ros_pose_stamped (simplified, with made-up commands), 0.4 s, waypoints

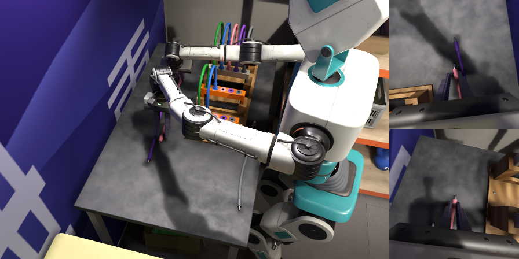R 663 -230 17, 11 -40 -91, -97 -26 0, 13. L 572 104 35, -5 23 -97, 98 21 0, 24. Base. Camera 76 845 1120, 28 -58 -77, -90 -43 0
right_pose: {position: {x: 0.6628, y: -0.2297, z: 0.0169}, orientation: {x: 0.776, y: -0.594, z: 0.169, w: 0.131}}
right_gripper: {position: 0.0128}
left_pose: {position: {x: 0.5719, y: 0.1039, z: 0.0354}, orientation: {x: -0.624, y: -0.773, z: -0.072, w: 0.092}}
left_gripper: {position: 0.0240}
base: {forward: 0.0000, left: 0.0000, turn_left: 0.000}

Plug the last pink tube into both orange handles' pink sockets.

right_pose: {position: {x: 0.6625, y: -0.2302, z: 0.0150}, orientation: {x: 0.775, y: -0.595, z: 0.168, w: 0.131}}
right_gripper: {position: 0.0003}
left_pose: {position: {x: 0.5741, y: 0.1049, z: 0.0217}, orientation: {x: -0.624, y: -0.773, z: -0.072, w: 0.092}}
left_gripper: {position: 0.0246}
base: {forward: -0.0002, left: 0.0000, turn_left: 0.000}
